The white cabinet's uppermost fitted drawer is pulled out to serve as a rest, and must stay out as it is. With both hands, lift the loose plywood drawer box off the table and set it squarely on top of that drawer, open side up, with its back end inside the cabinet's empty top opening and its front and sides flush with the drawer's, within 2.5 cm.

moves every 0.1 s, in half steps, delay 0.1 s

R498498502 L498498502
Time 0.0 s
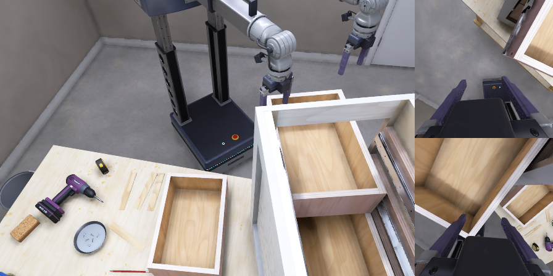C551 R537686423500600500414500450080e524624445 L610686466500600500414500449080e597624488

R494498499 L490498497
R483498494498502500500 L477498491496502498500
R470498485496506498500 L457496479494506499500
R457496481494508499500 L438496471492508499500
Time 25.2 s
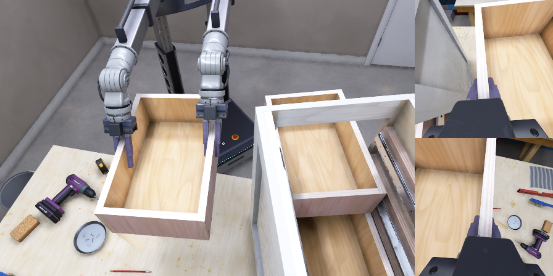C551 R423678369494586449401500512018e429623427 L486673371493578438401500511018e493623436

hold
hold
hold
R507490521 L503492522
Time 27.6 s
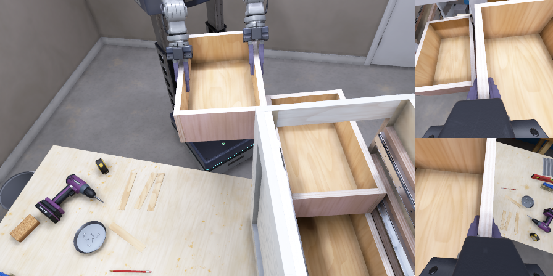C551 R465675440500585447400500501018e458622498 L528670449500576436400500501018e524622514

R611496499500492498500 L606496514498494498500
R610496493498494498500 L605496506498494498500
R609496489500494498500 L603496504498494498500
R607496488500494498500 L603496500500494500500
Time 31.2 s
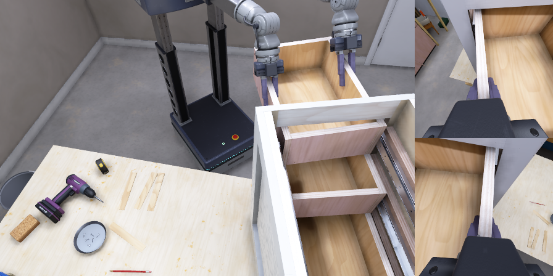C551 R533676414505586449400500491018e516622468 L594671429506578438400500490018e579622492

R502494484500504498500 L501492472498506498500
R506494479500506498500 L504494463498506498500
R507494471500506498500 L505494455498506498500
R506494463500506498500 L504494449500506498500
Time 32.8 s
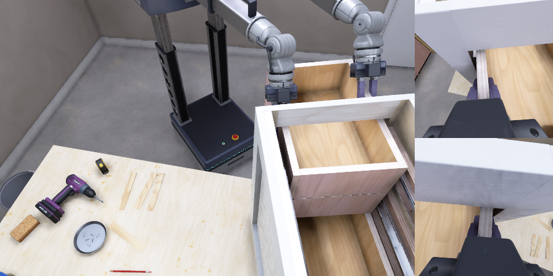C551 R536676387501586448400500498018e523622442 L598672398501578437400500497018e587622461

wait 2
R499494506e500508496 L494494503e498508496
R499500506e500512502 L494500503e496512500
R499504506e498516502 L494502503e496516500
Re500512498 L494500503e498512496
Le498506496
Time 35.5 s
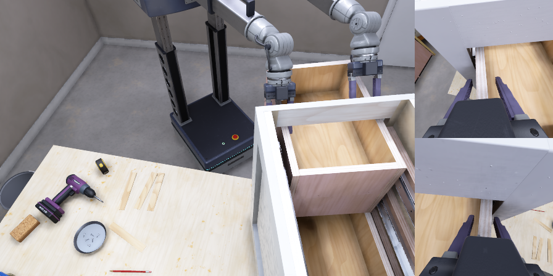C551 R536677389502583445400500498044e522624448 L597672399502575434400500497052e586624466

R498444569464500498500 L497450563470500499500
R498442573466500500500 L499450564472500499500
R497442577466500500500 L498450569472500499500
R497440581468500500500 L498448571474500499500
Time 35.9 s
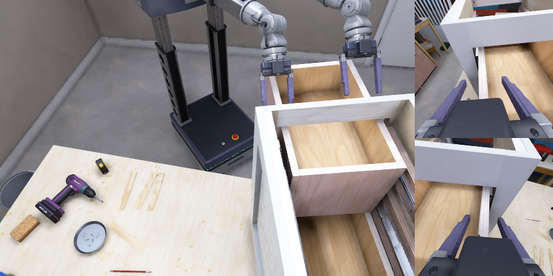C551 R535666403502566425400500498067e520624471 L597662412502560420400500497080e585624485

R498442587470500499500 L499450575476500499500
R496442589472500499500 L497452577478500499500
R496446591474500499500 L497456579478500501500
R497450593474500499500 L497458579480500500500
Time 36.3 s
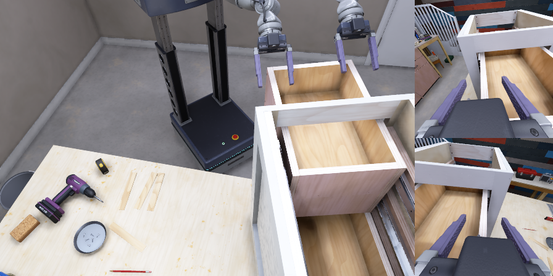C551 R535654420502549413400500497080e517624494 L597652427503545411400500497080e583624505

R497454597478500499500 L497462581482502500500
R497458595480500500500 L497466579484500500500
R498470585486500500500 L498476571490500499500
R498482573 L497484561494500499500
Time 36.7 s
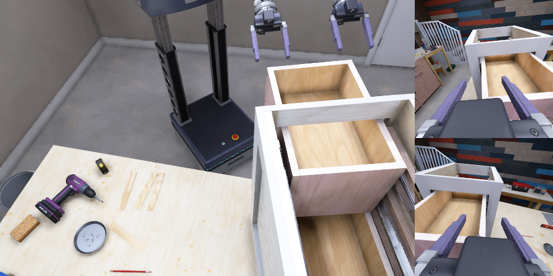C551 R535646440503534406400500497080e515624516 L596645443502533406400500498080e581624523

R499492557 L497492547
R499496540 L498496532
R498498520 L500498516
R499500506500500500500
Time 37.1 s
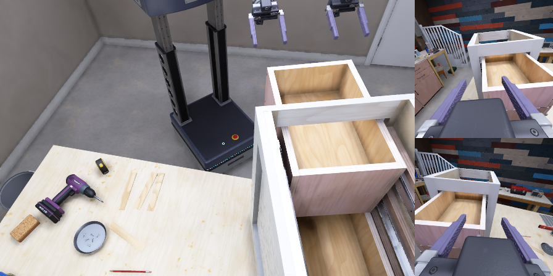C551 R534643452503531405400501497080e513624527 L596643454503531405400500497080e580624534

hold
L498500498
hold
hold
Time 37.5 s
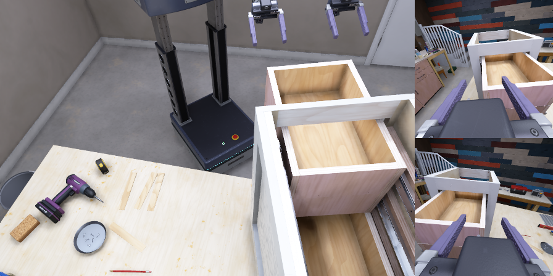C551 R534643453503531405400501497080e513624528 L596643454502531405400500498080e580624534

hold
hold
hold
hold
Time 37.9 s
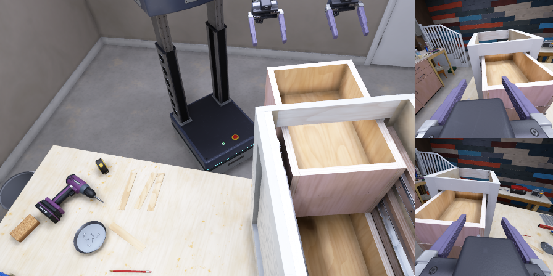C551 R534643453503531405400501497080e513624528 L596643454502531405400500497080e580624534

hold
hold
hold
hold
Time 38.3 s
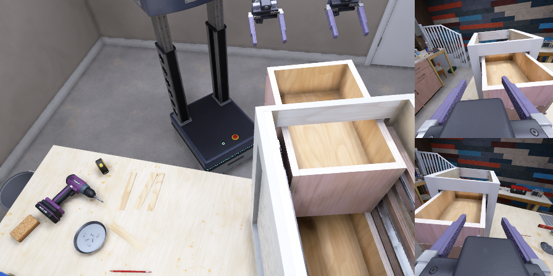C551 R534643453503531405400501497080e513624528 L596643454502531405400500498080e580624534

done
